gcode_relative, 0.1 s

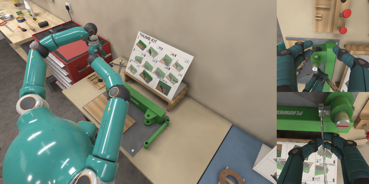R 506 202 187, 50 -4 -87, -6 100 -8, 0, tips 0 -8 145, 12 8 146, -12 8 147. L 497 366 233, 0 0 -100, 100 -1 0, 45, tips 0 32 145, 12 -31 147, -12 -31 147. Base. Camera 60 -404 900, 48 44 -75, 68 -73 0

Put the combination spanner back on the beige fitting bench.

T1 G91 G1 X0.3 Y-0.6 Z-0.5 A-0.2 B0.5 C0.1 S0.0
T2 G91 G1 X0.0 Y0.0 Z0.0 A0.0 B0.0 C0.0 S45.7
